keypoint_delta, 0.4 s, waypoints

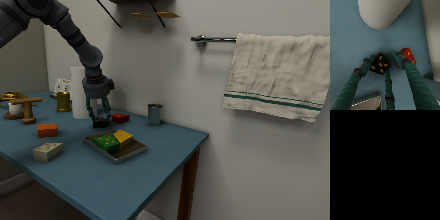R -275 278 824, 0 90 43, 0 -43 90, 67. Camera 324, 2 26 96, 100 -8 0

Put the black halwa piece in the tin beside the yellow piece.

R503480496499498505496502496
